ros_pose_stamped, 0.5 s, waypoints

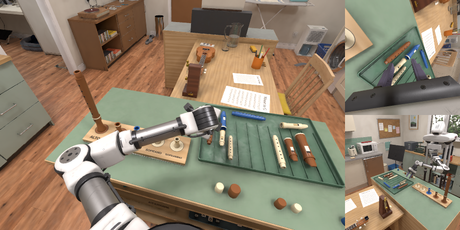R 736 -129 138, 62 -25 -75, 64 -38 66, 46. Base. Camera 252 4 644, 72 3 -69, 5 -100 0
pose: {position: {x: 0.7362, y: -0.1293, z: 0.1375}, orientation: {x: 0.803, y: 0.477, z: 0.215, w: 0.284}}
gripper: {position: 0.0462}
base: {forward: 0.0000, left: 0.0000, turn_left: 0.000}

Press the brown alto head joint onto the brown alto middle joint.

pose: {position: {x: 0.7391, y: -0.3001, z: 0.1302}, orientation: {x: 0.934, y: 0.231, z: 0.229, w: 0.147}}
